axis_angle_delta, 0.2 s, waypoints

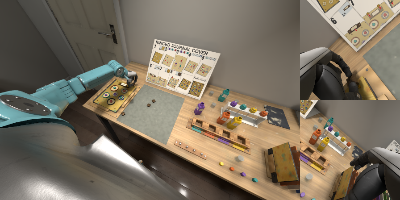R 400 -304 230, 0 0 -100, 100 0 0, 96, tips 15 -12 123, 21 106 124, 4 106 125. L 539 473 45, 0 -1 -100, -99 -13 0, 7, tips 19 -31 107, 20 -62 108, 7 -45 62. Base. Head 34 51. Camera 117 43 598, 52 35 -78, 56 -83 0

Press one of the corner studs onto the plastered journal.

right position: 0.0 0.0 0.0; rotation: 0.12 -0.96 0.25 0.1
left position: -0.2 -0.1 -0.4; gripper: 0.0; thumb: 0.1 -1.6 -0.8; index: 0.1 1.6 -1.0; middle: 0.0 0.0 0.0
base: 0.0 0.0 0.0
head: -0.6 0.0
